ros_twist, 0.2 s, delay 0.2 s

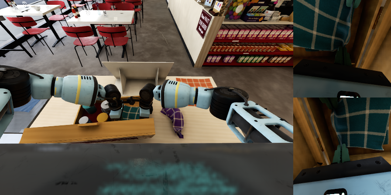R 393 32 40, -25 20 -95, 97 5 -25, 3. L 389 149 38, -22 -6 -97, -97 1 22, 2. Base. Head 0 52. Camera 107 0 623, 62 0 -78, 0 -100 0

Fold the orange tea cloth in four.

right_twist: {linear: {x: -0.002, y: 0.000, z: 0.002}, angular: {x: 0.00, y: 0.00, z: 0.00}}
right_gripper: {position: 0.017}
left_twist: {linear: {x: -0.002, y: 0.000, z: 0.002}, angular: {x: 0.00, y: 0.00, z: 0.00}}
left_gripper: {position: 0.017}
cmd_vel: {linear: {x: 0.000, y: 0.000}, angular: {z: 0.00}}
head: {pan: 0.00, tilt: 0.00}
